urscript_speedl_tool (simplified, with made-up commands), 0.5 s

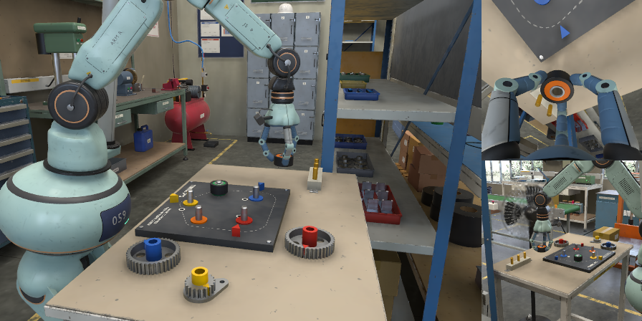R 111 266 982, 0 100 0, -25 0 97, 46, tips 0 -35 146, 20 11 146, -31 18 146. Base. Camera 359, 0 27 96, 100 0 0

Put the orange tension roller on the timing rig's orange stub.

speedl(in_tool([0.195, -0.137, -0.025, 0.00, 0.00, 0.15]), a=5)
rq_move(199)
set_thumb([0.000, 0.000, 0.000])
set_index([0.000, 0.000, 0.000])
set_middle([0.000, 0.000, 0.000])
set_base([0.000, 0.000, 0.000])
